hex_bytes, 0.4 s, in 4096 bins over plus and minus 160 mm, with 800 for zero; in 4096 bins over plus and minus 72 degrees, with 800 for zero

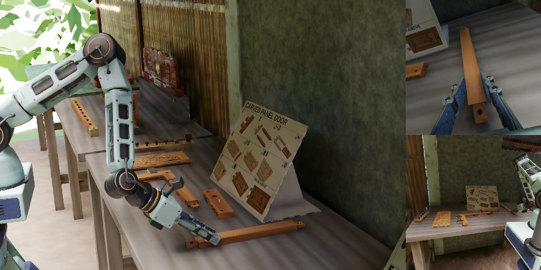R -17 657 1405, 75 63 23, 29 0 -96, 35. Base. Camera 686, -1 26 96, 100 5 0

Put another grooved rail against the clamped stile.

83A7FD7CD800800800D28800800800
